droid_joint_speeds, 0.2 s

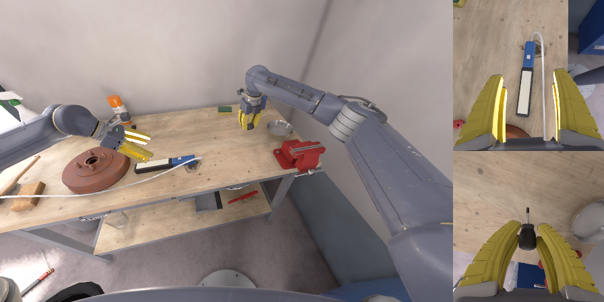R joints 84 18 -80 73 112 -110 -117, 728 -84 126, 13 2 -99, 44 -90 4, 31. L joints 56 74 -57 115 -97 68 -50, 532 334 146, 29 -58 -76, -90 -44 0, 89. Camera 101 3 586, 70 2 -72, 3 -100 0

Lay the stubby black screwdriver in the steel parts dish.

[0.06, 0.13, -0.16, -0.06, -0.25, 0.12, 0.91, 1.00, 0.01, 0.22, 0.09, 0.37, -0.38, -0.19, 1.04, 0.01]
